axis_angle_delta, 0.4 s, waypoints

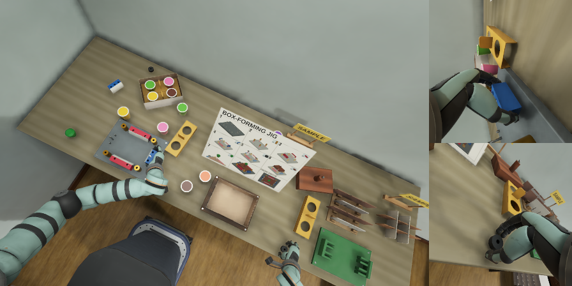R 410 -510 16, 0 0 -100, 91 -41 0, 39, tips 13 14 104, 18 65 106, 3 65 105. L 507 169 40, 1 62 -78, -100 0 0, 58, tips 13 -4 104, 18 -75 105, 4 -75 105. Base. Camera 381 -81 964, 32 3 -95, 42 -90 11

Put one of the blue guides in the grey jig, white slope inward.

right position: 0.0 -0.1 -0.1; gripper: 3.9; thumb: 0.0 0.0 0.0; index: 0.0 0.0 0.0; middle: 0.0 0.0 0.0
left position: 0.0 0.0 -0.8; gripper: 4.3; thumb: 0.0 -2.2 -0.2; index: 0.0 1.3 -0.1; middle: 0.0 0.8 -0.1
base: 0.0 0.0 0.0
